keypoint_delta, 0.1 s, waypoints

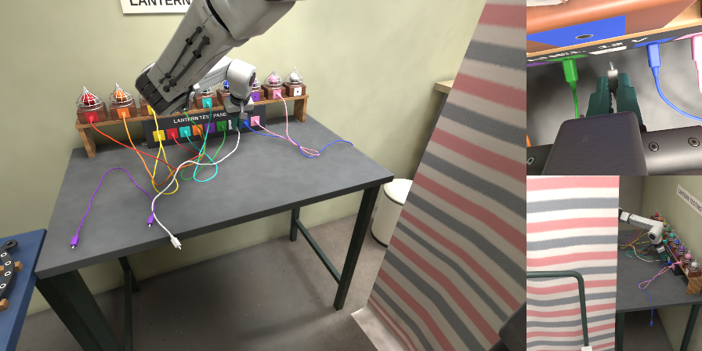R -97 430 968, -15 92 36, 92 0 39, 11. Base. Camera 1309, 1 56 83, 100 -1 0

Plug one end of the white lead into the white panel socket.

R499500502510500503490500495 B500500500
